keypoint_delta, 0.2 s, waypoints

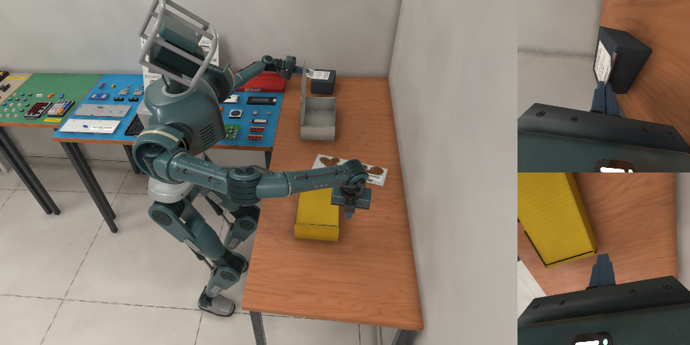R 204 950 764, 3 99 14, 97 0 -25, 0. L 161 1011 1746, 95 31 0, -31 95 9, 0. Base. Camera 1099, -6 70 71, 100 8 0

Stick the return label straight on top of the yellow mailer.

R500500501501500499501500499 L496491500501497500499506501 B500500500
